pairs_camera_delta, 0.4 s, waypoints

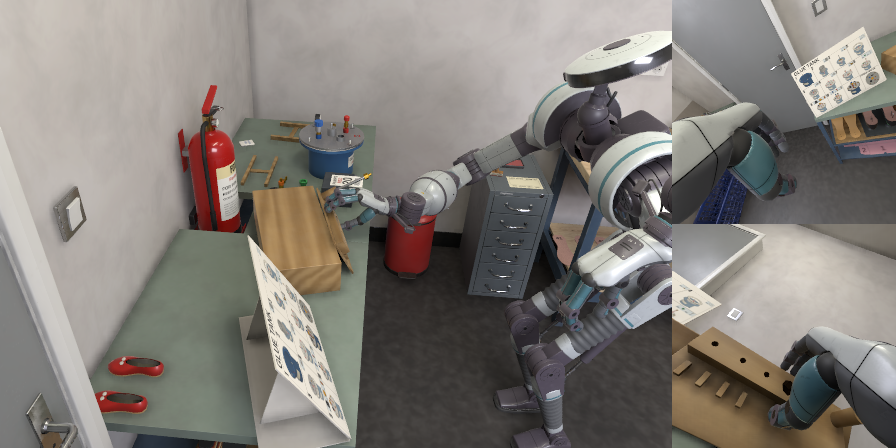R 2 -22 1657, -89 44 10, -42 -70 -58, 64, tips 21 16 153, 30 100 154, 6 100 155. L 431 152 910, -3 83 56, 94 -16 29, 40, tips 21 -27 153, 30 -88 155, 6 -88 154. Base. Camera 1006, 3 -83 -56

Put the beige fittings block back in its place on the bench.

R: position x=+0 y=+0 z=+0 grip=-15 thumb thumb_x=+0 thumb_y=+9 thumb_z=+0 index index_x=+0 index_y=-8 index_z=+0 middle middle_x=+0 middle_y=-8 middle_z=+0 | L: position x=+0 y=+0 z=+0 grip=+1 thumb thumb_x=+0 thumb_y=+0 thumb_z=+0 index index_x=+0 index_y=+0 index_z=+0 | base forward=+0 left=+0 turn_left=+0.0
